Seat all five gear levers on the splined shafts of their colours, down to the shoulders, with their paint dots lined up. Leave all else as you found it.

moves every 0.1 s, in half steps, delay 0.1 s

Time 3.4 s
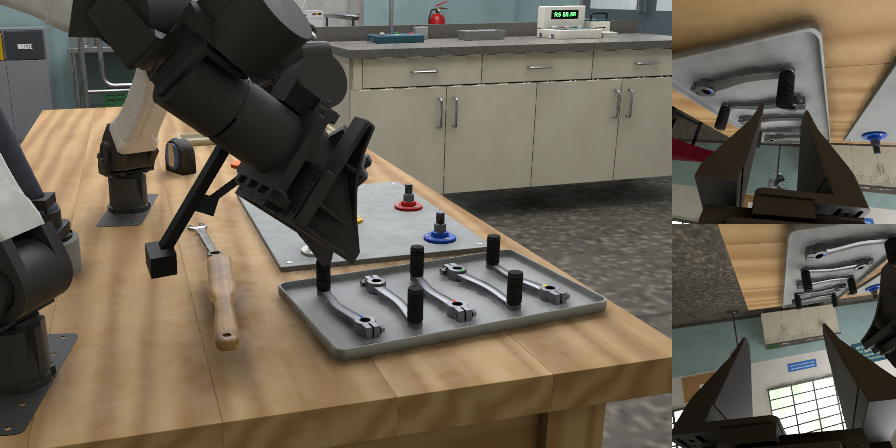C517 R498553414569561538451500587075 L496574463550586494509502600040

L495516493
L498522496
L497522499500500500500
L497518499
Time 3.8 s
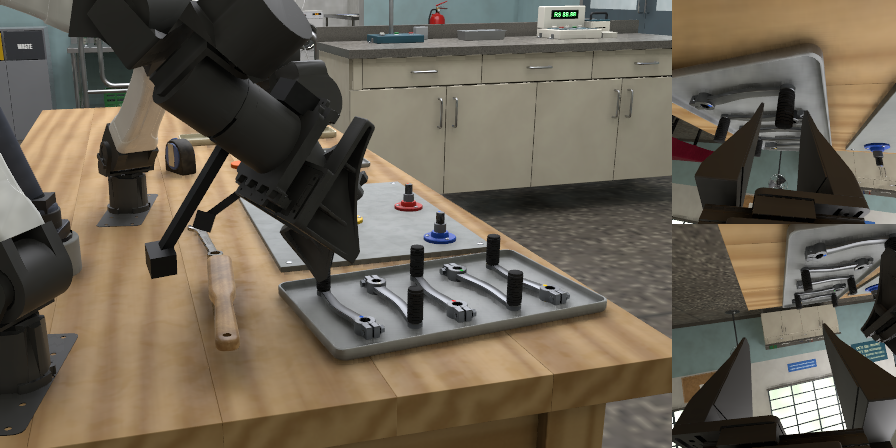C517 R498553414569561538451500587075 L495579463550586493509503600040

L499510498500500500500
hold
L498506501
hold
L498506501501500502460
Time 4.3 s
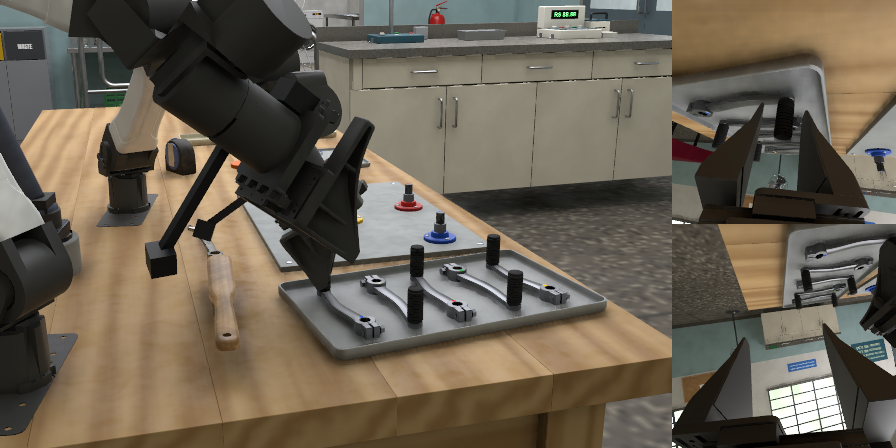C517 R498553414569561538451500587075 L495580463550586493509503600040

hold
hold
hold
hold
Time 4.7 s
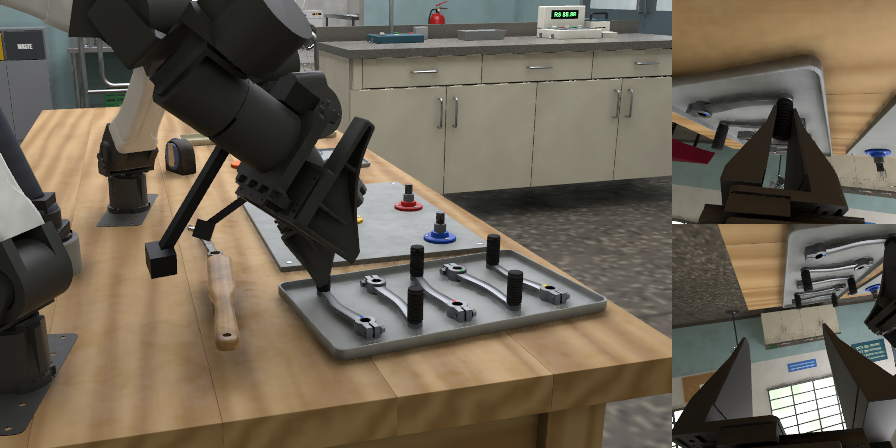C517 R498553414569561538451500587075 L495581463550586493509503600016

L502480499499500498500
L506438498494498496500
L509414520492496492500
L511406550491494493500
L517412584491490493500
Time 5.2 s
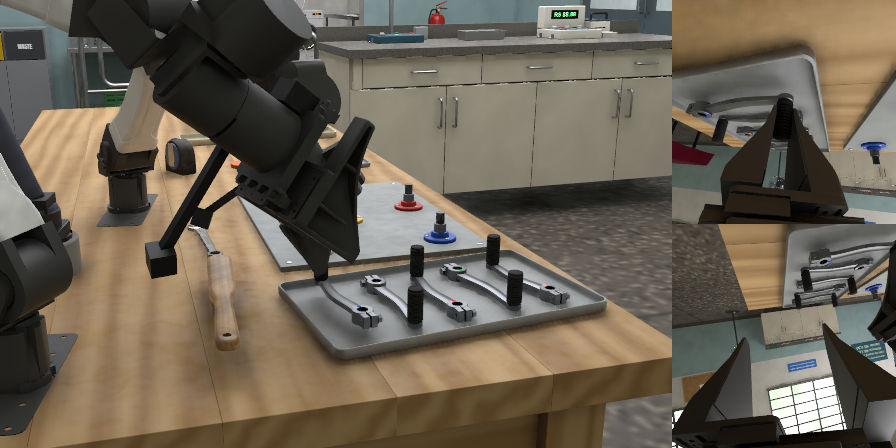C517 R498553414569561538451500587075 L495574466550586494508502600016

L523428603492488492500
L526450615494488492500
L528468614495488493500
L534478614495486493500
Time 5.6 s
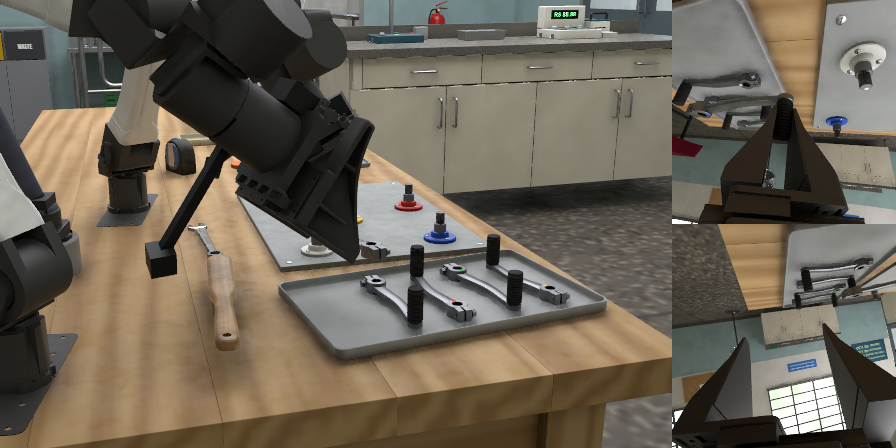C517 R498553414569561538451500587075 L498565487552586497501503600016

L540480613495486493500
L548480612495486493500
L553478608495486493500
L562480604494486492500
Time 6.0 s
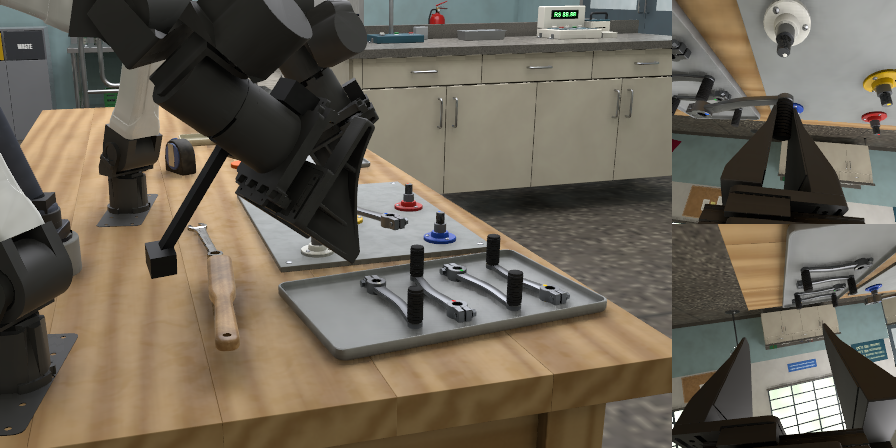C517 R498553414569561538451500587075 L504565510551586502492502600016

L569484599496486491500
L571486589497488493500
L566488578497490493500
L557490556497492493500
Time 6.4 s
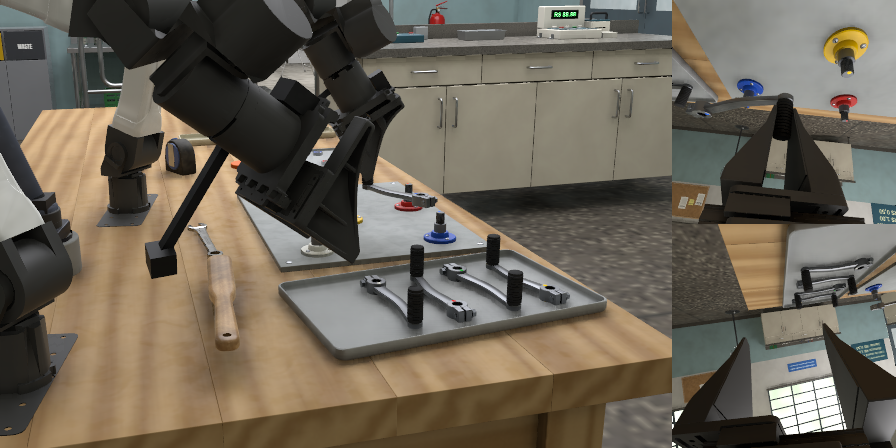C517 R498553414569561538451500587075 L514564529552585506484502599016

L546494535497494493500
L534494518
hold
L518486497
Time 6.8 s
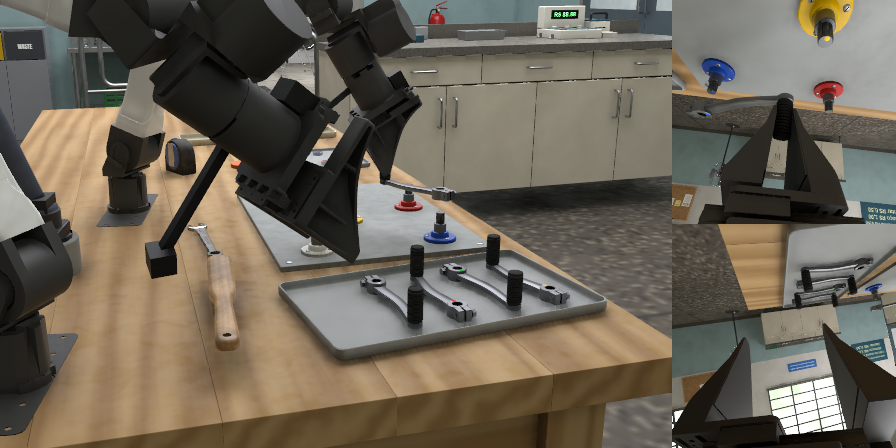C517 R498553414569561538451500587075 L519566536551586508481501598016

L517484495
hold
L523488499497506493500
L530496504497520493500
L536498508497528493500
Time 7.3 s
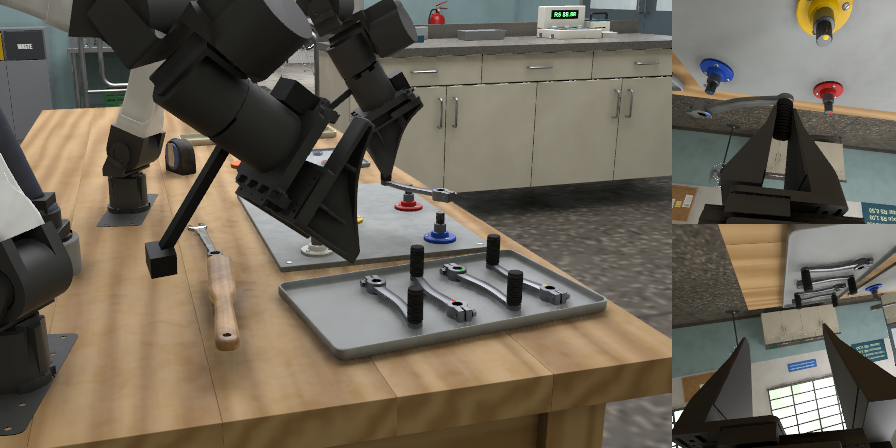C517 R498553414569561538451500587075 L520566536551586507484501599016

L537496506497528493500
L532498504497522493500
L527500501497514493500
L522498499497508493500
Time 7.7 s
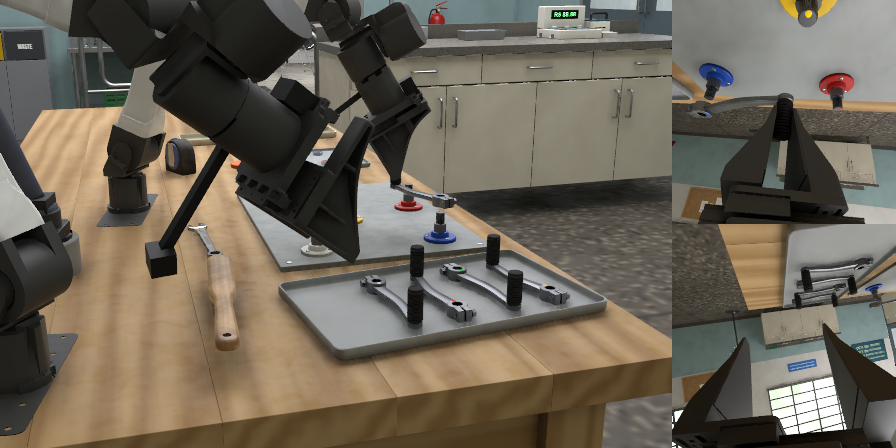C517 R498553414569561538451500587075 L523569538551586498501501600016

L516498497
L514498496
L511498495
L506502498499500498500
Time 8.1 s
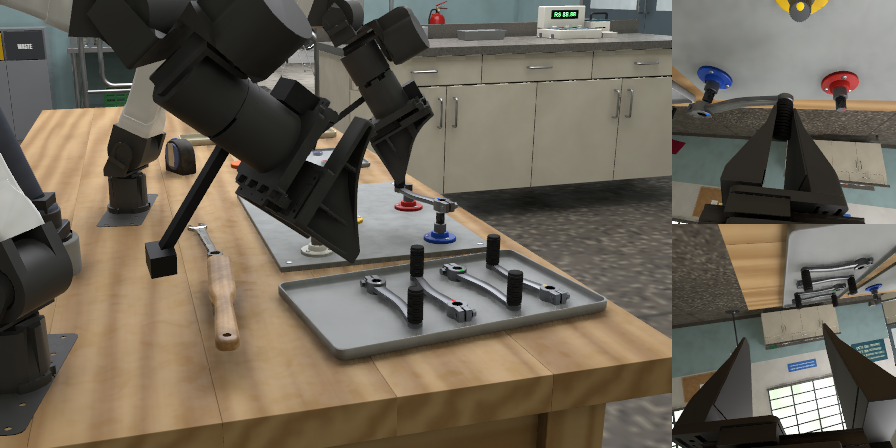C517 R498553414569561538451500587075 L524570539552585497503501600016

L500508504501500502500
L499508507501500502500
L496506502
hold
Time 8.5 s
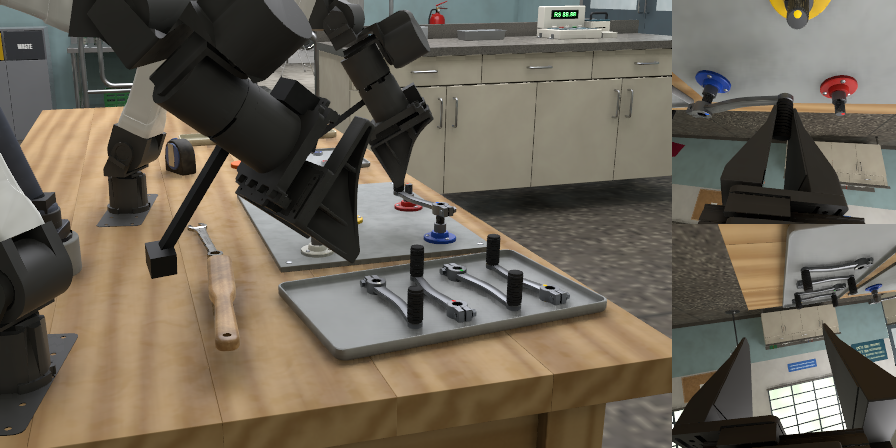C517 R498553414569561538451500587075 L524571539551586498503500600016

hold
L495504504502500504500
L486518508506500508500
L475534517511502515500
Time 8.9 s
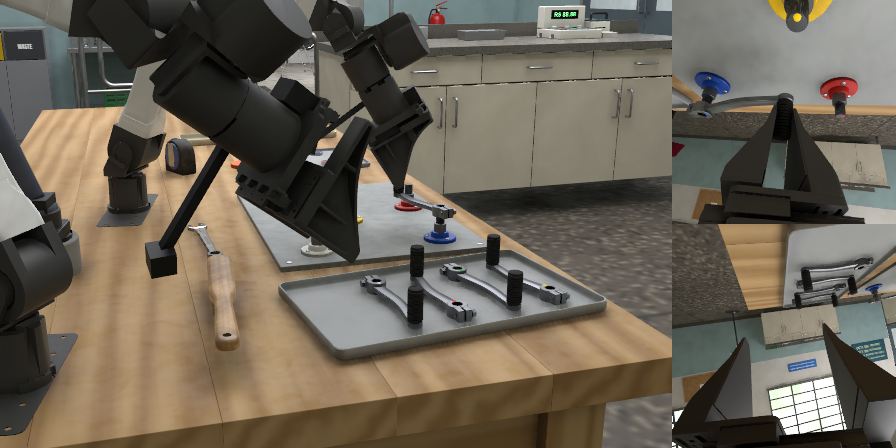C517 R498553414569561538451500587075 L524572539551586498503500600016

L460544528515502520500
L447554534517502525500
L440560533520502531500
L436560532521502534500
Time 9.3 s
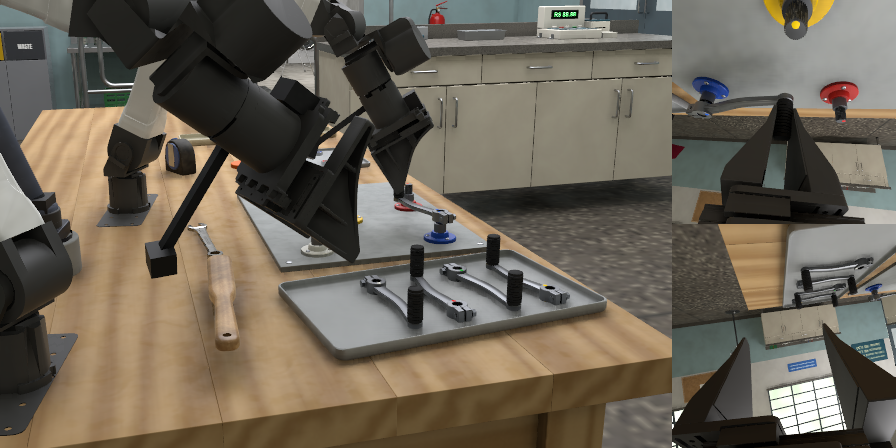C517 R498553414569561538451500587075 L524574539550586499504499600016

hold
L438558538518500531500
L439556535517502530500
L436556532
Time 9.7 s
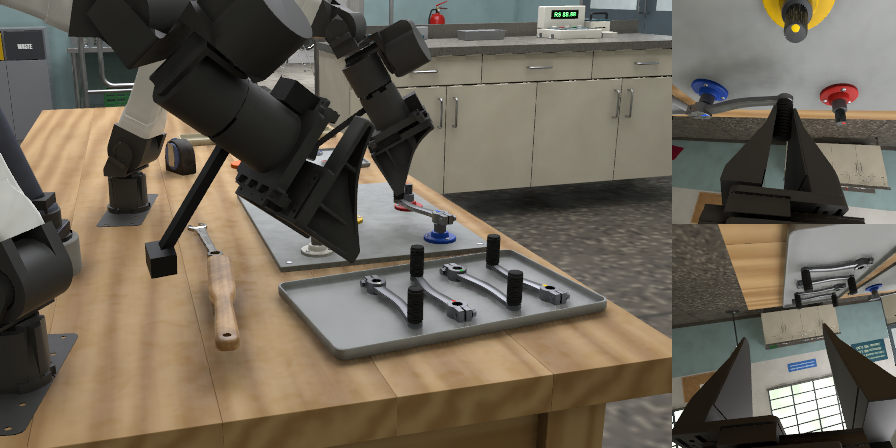C517 R498553414569561538451500587075 L524575539550587499503500600016

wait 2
L452538525514502522500
L469524520509500516500
L483510512506500508500
L493498505501500502524
L498496505
hold
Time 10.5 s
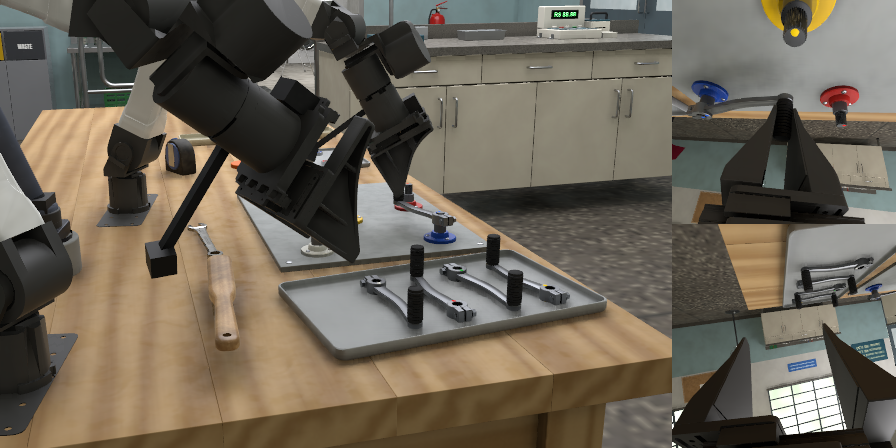C517 R498553414569561538451500587075 L524574539550586498503501600032

hold
L503490503501500497500
L503466503
L506442498
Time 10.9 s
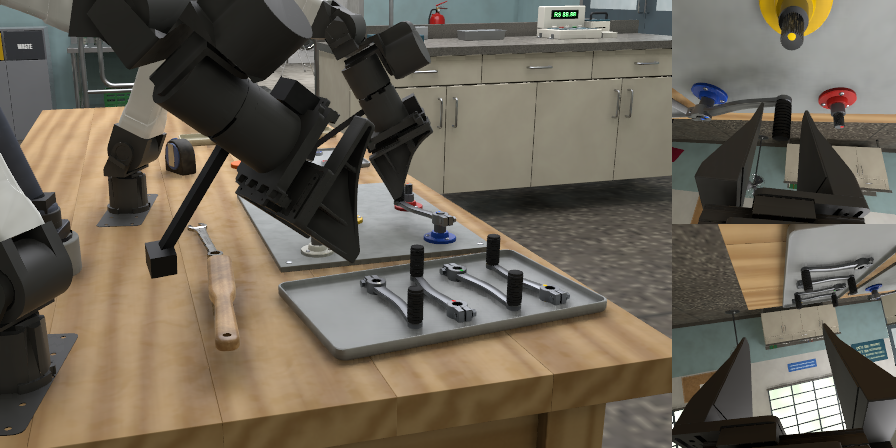C517 R498553414569561538451500587075 L523574539549587498503500600040

L505436465500502496500
L503448431499504494500
L500468395499508492500
L502486379498508490500
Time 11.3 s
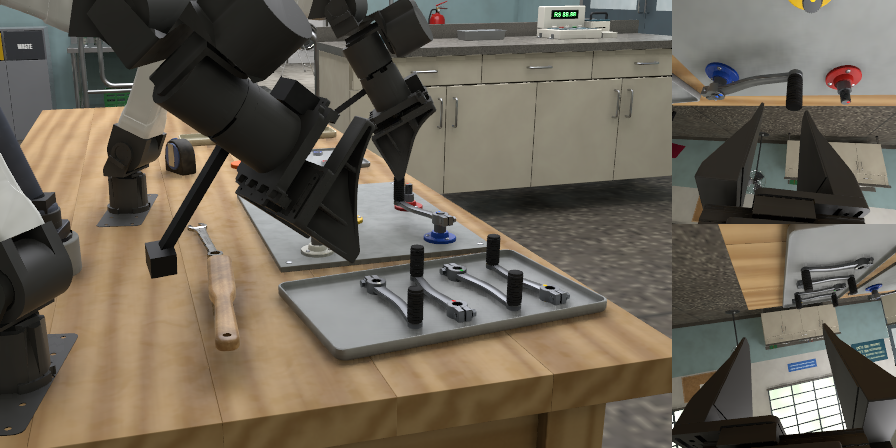C517 R498553414569561538451500587075 L524564531551586497505500600040

L501502376497508493500
L499510376497508493500
L499512376497508493500
L497512377499508492500
